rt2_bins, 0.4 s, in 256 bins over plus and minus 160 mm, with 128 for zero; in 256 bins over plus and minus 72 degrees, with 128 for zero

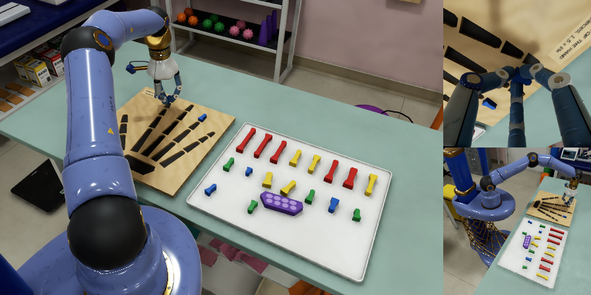R 596 295 62, 0 -2 -100, 99 13 -1, 8, tips 0 -11 146, 11 5 147, -12 6 147. Base. Camera -113 -287 741, 62 34 -71, 48 -88 -1

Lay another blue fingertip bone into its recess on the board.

0 134 136 118 128 128 128 255 128 128 128 128 129 128 128 128 128 128 128 128
